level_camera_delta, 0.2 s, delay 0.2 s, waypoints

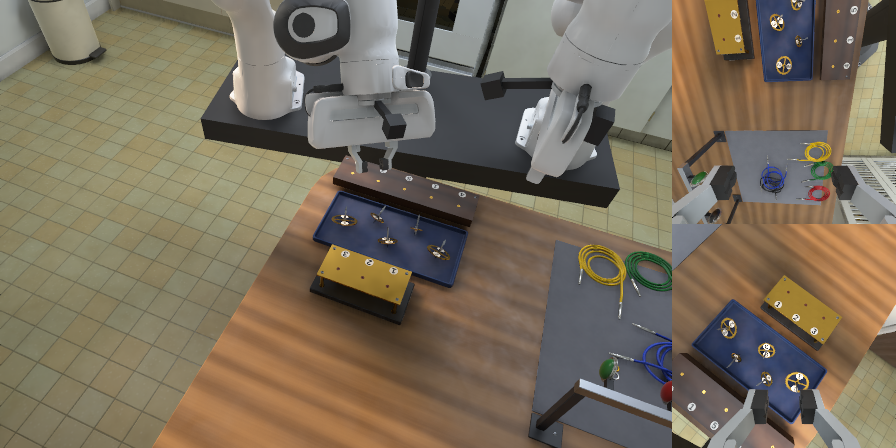R 79 529 567, 10 83 -54, -96 -6 -26, 26. L 291 426 487, -10 99 -3, 42 7 91, 80. Camera 1497, 3 77 64, 100 -4 0

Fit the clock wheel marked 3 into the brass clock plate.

R520540500488504498500 L499500500
